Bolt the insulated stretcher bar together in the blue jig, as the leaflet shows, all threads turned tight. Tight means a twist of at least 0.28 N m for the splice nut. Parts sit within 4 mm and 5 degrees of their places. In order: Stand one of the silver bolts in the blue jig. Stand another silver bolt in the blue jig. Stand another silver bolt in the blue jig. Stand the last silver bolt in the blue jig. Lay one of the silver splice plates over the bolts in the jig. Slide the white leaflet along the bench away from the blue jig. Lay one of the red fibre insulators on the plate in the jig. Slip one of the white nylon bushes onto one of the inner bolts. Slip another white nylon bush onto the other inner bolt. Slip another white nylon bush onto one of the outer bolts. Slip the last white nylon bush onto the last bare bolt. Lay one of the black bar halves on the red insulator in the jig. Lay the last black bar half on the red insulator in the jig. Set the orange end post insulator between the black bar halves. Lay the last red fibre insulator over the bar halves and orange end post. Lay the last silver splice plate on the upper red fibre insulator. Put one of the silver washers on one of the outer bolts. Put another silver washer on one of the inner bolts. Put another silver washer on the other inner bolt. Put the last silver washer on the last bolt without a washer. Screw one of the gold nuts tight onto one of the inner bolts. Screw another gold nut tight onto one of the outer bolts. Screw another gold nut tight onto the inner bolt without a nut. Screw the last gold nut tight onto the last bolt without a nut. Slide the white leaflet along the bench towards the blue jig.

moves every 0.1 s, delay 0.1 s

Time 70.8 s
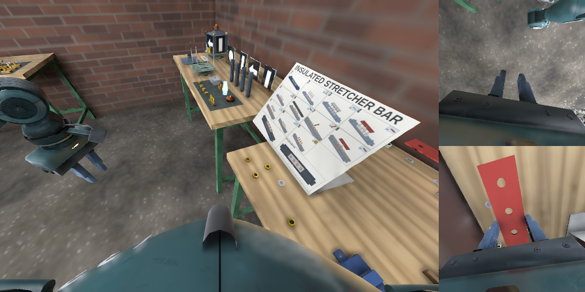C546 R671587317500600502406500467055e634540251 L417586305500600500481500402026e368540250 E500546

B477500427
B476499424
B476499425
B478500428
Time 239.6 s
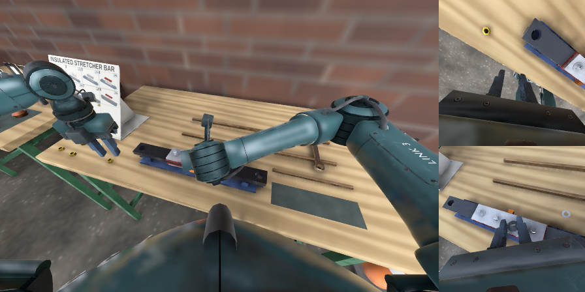C546 R485590329480571568597502526021e568546312 L417584322501600500600499507031e372535263 E500546

R499503504
R499504501
R500506500
R500506500
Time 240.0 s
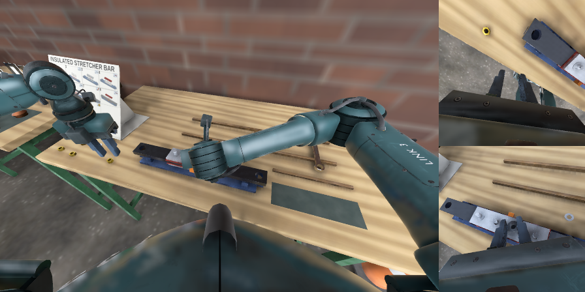C546 R485591330480570569597501526021e568547312 L417584322501600500600499507031e372535263 E500546

R500505500
R500504499
R500503500
R500501500
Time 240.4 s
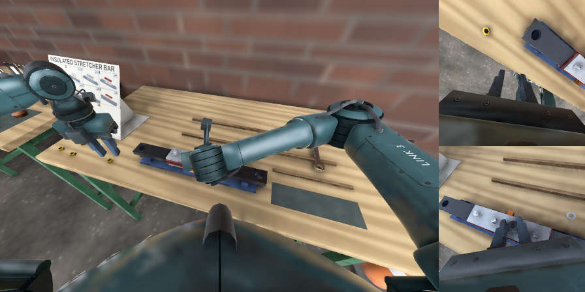C546 R485594330480570569597501526021e568548312 L417584322501600500600499507031e372535263 E500546

hold
hold
R500502500
R500505500
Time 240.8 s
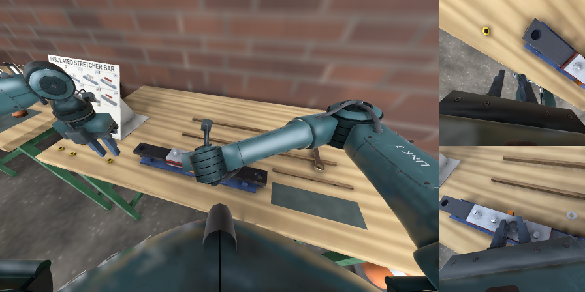C546 R485594330480570569597501526021e568548312 L417584322501600500600499507031e372535263 E500546

R500506500
R500505500
hold
R500501500500500500513
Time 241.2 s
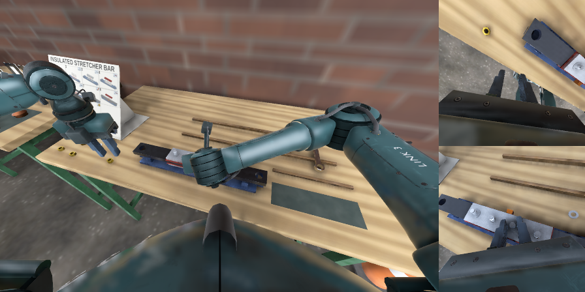C546 R485596330480570569597501526021e568549312 L417584322501600500600499507031e372535264 E500546

hold
hold
hold
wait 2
R500487500
